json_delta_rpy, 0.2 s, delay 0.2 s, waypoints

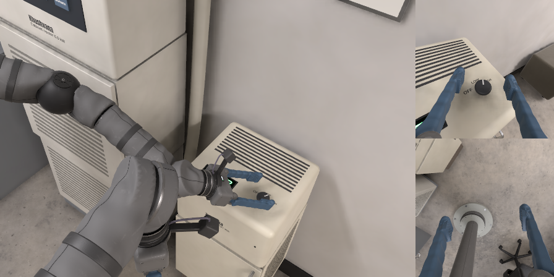R 582 -168 1020, 0 0 -100, 15 -99 0, 124. L 863 133 831, 89 14 -44, 16 -99 0, 74. Camera 609 -486 1710, 11 67 -73, 99 -10 6

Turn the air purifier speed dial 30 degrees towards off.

{"right": {"position": {"x": -0.1, "y": 0.1, "z": 0.0}}, "left": {"position": {"x": -24.1, "y": -4.5, "z": 58.5}, "rotation": {"roll": -0.2, "pitch": -0.4, "yaw": -0.3}}}
